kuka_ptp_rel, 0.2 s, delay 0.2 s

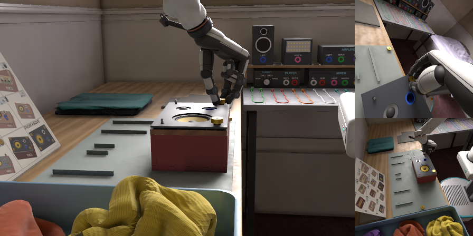R joints 2 23 111 -54 88 120, 484 -129 135, 0 0 -100, -67 -74 0, 15, tips 17 48 176, 35 84 178, 9 85 177, -14 61 79, -31 59 72. Torso joints 515. Base. Camera 257 999 347, 29 -93 -23, -96 -29 -2

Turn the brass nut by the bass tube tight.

PTP_REL {A1 0.85, A2 0.85, A3 -1.39, A4 1.32, A5 1.61, A6 1.34}
GRIP(0.3)
SET_thumb({thumb_x 1.1, thumb_y -0.7, thumb_z -0.1})
SET_middle({middle_x -0.1, middle_y 3.4, middle_z 1.5})
